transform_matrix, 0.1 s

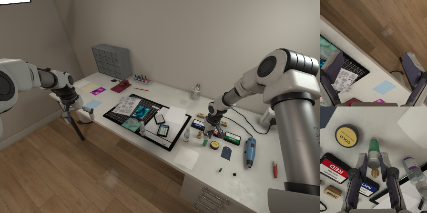R 547 -404 845, 0 0 -100, 0 100 0, 22. L 680 247 1002, 0 0 -100, 0 100 0, 96. Camera 140 -21 1476, 75 -18 -64, -24 -97 0
right matrix: -1.000 0.004 -0.002 0.547 0.004 1.000 -0.002 -0.404 0.002 -0.002 -1.000 0.845; gripper: 0.022
left matrix: -1.000 0.000 -0.002 0.680 0.000 1.000 0.002 0.247 0.002 0.002 -1.000 1.002; gripper: 0.096

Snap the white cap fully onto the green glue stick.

right matrix: -1.000 0.003 0.000 0.547 0.003 1.000 -0.002 -0.404 0.000 -0.002 -1.000 0.840; gripper: 0.000
left matrix: -1.000 0.000 -0.001 0.680 0.000 1.000 0.001 0.248 0.001 0.001 -1.000 1.002
